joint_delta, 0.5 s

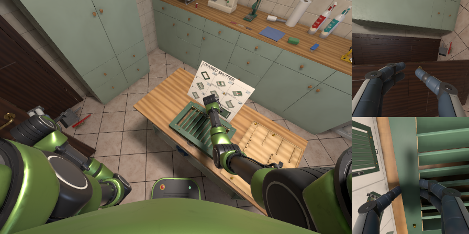R joints -3 20 66 -30 -58 -129, 633 -242 54, -2 0 -100, -78 62 1, 33, tips 0 -26 145, 12 24 146, -12 25 146. L joints 51 0 141 0 -105 -4, 391 590 422, 64 72 -26, -20 -17 -96, 20, tips 0 19 146, 12 -18 147, -12 -18 147. Torso joints 762. Base. Camera 100 2 931, 49 1 -87, 2 -100 0

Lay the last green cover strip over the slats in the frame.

R500500500500500500509t500495500i500505500m500505500 L500500500500500500499t500500500i500500500m500500500 B500500500
